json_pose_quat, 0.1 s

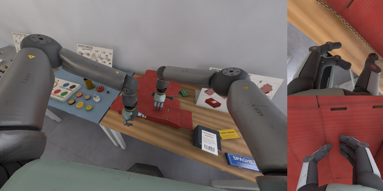R 594 -39 21, -1 0 -100, -99 10 1, 21, tips 0 -19 145, 23 19 147, 0 19 147, -23 20 147. L 405 135 67, -4 8 -100, 45 -89 -8, 58, tips 0 98 131, 23 6 137, 0 22 97, -23 0 140. Base. Camera 128 12 642, 66 9 -74, 14 -99 0
{"right": {"position": [0.594, -0.039, 0.021], "rotation": [0.003, 0.670, -0.742, -0.002], "gripper": 0.021, "thumb": [0.000, -0.019, 0.145], "index": [0.023, 0.019, 0.147], "middle": [0.000, 0.019, 0.147], "ring": [-0.023, 0.020, 0.147]}, "left": {"position": [0.405, 0.135, 0.067], "rotation": [0.041, -0.971, -0.233, 0.009], "gripper": 0.058, "thumb": [0.000, 0.098, 0.131], "index": [0.023, 0.006, 0.137], "middle": [0.000, 0.022, 0.097], "ring": [-0.023, 0.000, 0.140]}, "base": [0.000, 0.000, 0.000]}

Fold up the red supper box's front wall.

{"right": {"position": [0.596, -0.040, 0.006], "rotation": [-0.001, 0.664, -0.748, 0.001], "gripper": 0.025, "thumb": [0.000, -0.020, 0.145], "index": [0.023, 0.021, 0.148], "middle": [0.000, 0.023, 0.148], "ring": [-0.023, 0.021, 0.148]}, "left": {"position": [0.432, 0.132, 0.070], "rotation": [0.054, -0.976, -0.212, 0.007], "gripper": 0.059, "thumb": [0.000, 0.099, 0.130], "ring": [-0.023, 0.001, 0.140]}}
